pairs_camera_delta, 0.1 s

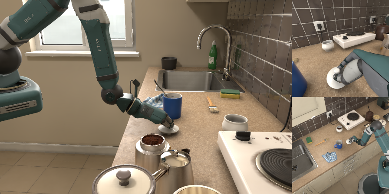R 82 99 858, 54 47 70, 69 23 -69, 7, tips 15 30 124, 15 61 125, 7 44 68. Camera 412, -1 -94 -33

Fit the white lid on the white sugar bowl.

position x=+0 y=-5 z=-2 grip=-7 thumb thumb_x=+0 thumb_y=+5 thumb_z=-1 index index_x=+0 index_y=-3 index_z=-1 middle middle_x=+0 middle_y=+0 middle_z=+0
